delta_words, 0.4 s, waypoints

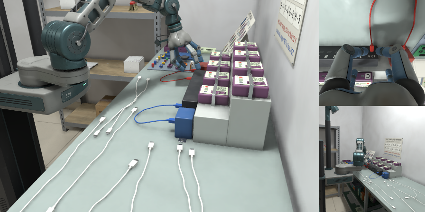R 119 377 1194, 31 95 -8, 82 -23 52, 85, tips 0 -27 158, 27 0 158, 0 77 158, -81 0 158. Base. Camera 1276, 0 44 90, 100 1 0

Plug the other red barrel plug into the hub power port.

R left 31 down 13 away 7 tipnear 2 tipright 6 close 23t500505500i494500500m500481500r518500500 B500500500
